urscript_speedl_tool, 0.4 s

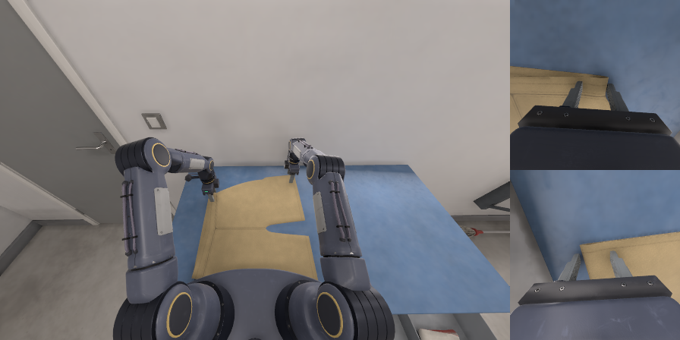R 201 750 613, 0 100 -5, 1 -5 -100, 56. L -219 750 488, 0 100 -5, -1 5 100, 47. Base. Camera 959, 0 75 66, 100 0 0

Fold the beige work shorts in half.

speedl(in_tool([0.000, 0.013, -0.002, -0.04, 0.00, 0.00]), a=5) # right
rq_move(179) # right
speedl(in_tool([0.000, -0.014, 0.001, 0.04, 0.00, 0.00]), a=5) # left
rq_move(177) # left
set_base([0.000, 0.000, 0.000])
